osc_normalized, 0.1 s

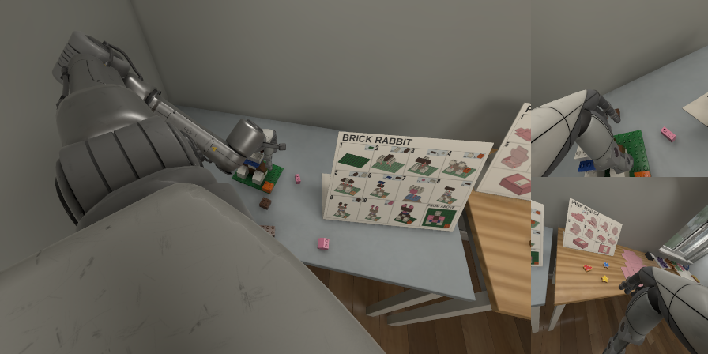R 588 -381 355, 0 0 -100, 100 -2 0, 104, tips 9 -10 133, 25 112 135, 7 113 135, -11 113 131. L 420 482 118, 14 -14 -98, -70 -72 1, 41, tips 12 -10 134, 16 -87 136, 7 -47 80, -11 -44 71. Base. Head 55 55. Camera 95 60 766, 33 47 -82, 82 -57 0

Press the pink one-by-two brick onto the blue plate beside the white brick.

[0.000, 0.000, 0.000, 0.000, 0.000, 0.000, -1.00, 0.000, 0.000, 0.000, 0.000, 0.000, 0.000, 0.000, 0.000, 0.000, 0.000, 0.000, 0.000, 0.068, -0.077, -0.035, -0.038, -0.056, 0.090, 0.42, 0.003, -0.019, 0.000, 0.000, -0.011, 0.000, 0.000, 0.000, 0.000, 0.000, 0.000, 0.000, 0.000, 0.000, 0.000, 0.000, 0.000]
